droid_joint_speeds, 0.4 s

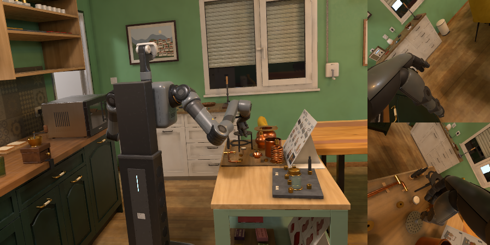R joints -26 40 27 128 62 -72 -36, 404 -461 941, 12 -18 -98, 84 54 0, 29, tips 16 24 124, 26 69 125, 6 70 125, -13 40 67. L joints 15 23 13 126 28 -104 3, 520 346 1056, 1 0 -100, -100 9 -1, 96, tips 17 13 122, 29 -106 123, 6 -107 125, -18 -107 121. Torso joints 699. Base. Camera -1669 -895 1464, 91 37 -20, 36 -93 -8

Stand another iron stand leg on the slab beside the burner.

[0.44, 0.19, -0.46, -0.13, 0.16, -0.06, -0.28, 0.70, 0.000, 0.000, 0.000, 0.000, 0.000, 0.000, 0.000, 0.000, 0.000, 0.000, 0.000, 0.000, 0.00, 0.00, 0.00, 0.00, 0.00, 0.00, 0.00, 0.00, 0.000, 0.000, 0.000, 0.000, 0.000, 0.000, 0.000, 0.000, 0.000, 0.000, 0.000, 0.000, -0.001, 0.000, 0.000, 0.000]
